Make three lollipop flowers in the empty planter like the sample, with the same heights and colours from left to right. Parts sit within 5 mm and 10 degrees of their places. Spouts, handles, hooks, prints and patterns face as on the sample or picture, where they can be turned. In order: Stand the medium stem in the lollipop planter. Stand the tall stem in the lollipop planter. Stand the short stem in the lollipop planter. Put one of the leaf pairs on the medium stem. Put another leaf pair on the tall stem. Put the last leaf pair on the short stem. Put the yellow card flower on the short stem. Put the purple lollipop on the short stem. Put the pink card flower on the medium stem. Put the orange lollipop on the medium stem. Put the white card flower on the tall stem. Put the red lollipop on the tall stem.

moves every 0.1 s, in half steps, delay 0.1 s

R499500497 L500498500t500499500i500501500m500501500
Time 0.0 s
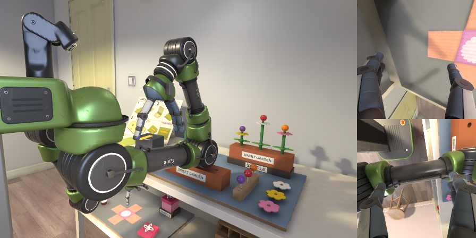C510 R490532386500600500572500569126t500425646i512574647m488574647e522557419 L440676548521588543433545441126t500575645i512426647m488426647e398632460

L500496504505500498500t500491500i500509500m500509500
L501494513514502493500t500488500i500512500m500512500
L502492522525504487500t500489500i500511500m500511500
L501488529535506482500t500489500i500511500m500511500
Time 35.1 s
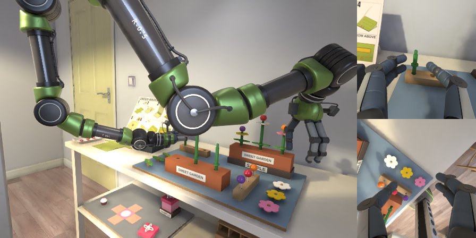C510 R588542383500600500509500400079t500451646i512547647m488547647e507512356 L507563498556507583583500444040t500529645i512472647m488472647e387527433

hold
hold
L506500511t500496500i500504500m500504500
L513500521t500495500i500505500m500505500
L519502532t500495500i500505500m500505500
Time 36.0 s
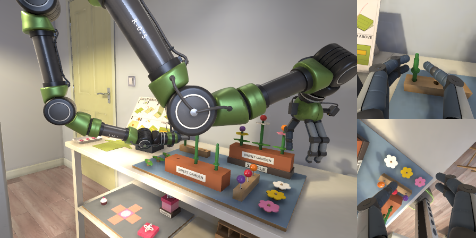C510 R588542383500600500509500400079t500451646i512547647m488547647e507512356 L511564505555507583583500444025t500521645i512480647m488479647e393526436

Lt500495500i500505500m500505500
Lt500495500i500505500m500505500
L497498501t500495500i500505500m500505500
Lt500495500i500505500m500505500
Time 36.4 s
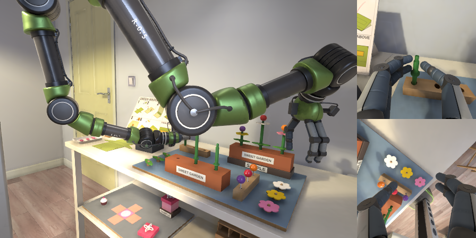C510 R588542382500600500509500400079t500451646i512547647m488547647e507512356 L512564506555507583583500444015t500516645i512484647m488484647e394526437

Lt500495500i500505500m500505500
Lt500501500i500506500m500501500
Lt500497499i500502499m500503499
Lt500495498i500503498m500504498
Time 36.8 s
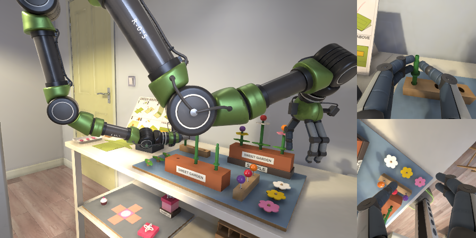C510 R588542383500600500509500400079t500451646i512547647m488547647e507512356 L512564506555507583583500444009t500514646i512489648m488488647e394526437

Li500501498
L498494499t500494498i500504499
L497486501i500504499m500504499
L497472501
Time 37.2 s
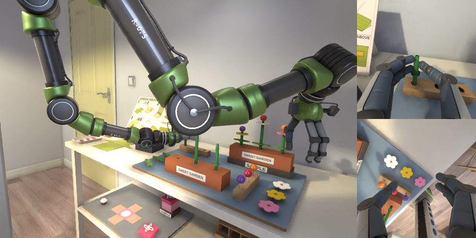C510 R588542383500600500509500400079t500451646i512547647m488547647e507512356 L512564506555507583583500444007t500512646i512488647m488488647e394526436

L497460501
L498448499
L497442497
L493442480502504501500
